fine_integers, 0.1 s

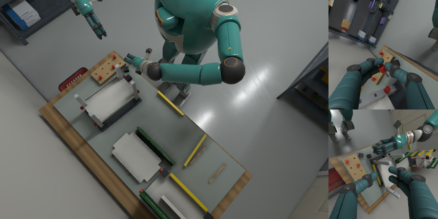R 468 -91 316, 4 60 -80, 28 76 59, 23, tips 0 -21 145, 12 20 147, -12 20 147. L 414 8 154, -7 -80 -60, -42 57 -71, 4, tips 0 11 145, 12 -7 144, -12 -14 147. Base. Camera 736 526 1092, -25 -23 -94, -70 72 1
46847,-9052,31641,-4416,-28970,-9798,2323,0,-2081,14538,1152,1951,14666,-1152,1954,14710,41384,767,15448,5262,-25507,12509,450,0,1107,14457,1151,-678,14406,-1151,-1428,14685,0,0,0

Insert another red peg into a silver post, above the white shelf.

46848,-9027,31609,-4418,-28974,-9787,2340,0,-2065,14530,1152,1960,14661,-1152,1963,14705,41133,4797,16323,2200,-28213,11612,0,0,711,14357,1152,-852,14480,-1151,-585,14390,8,-2,0
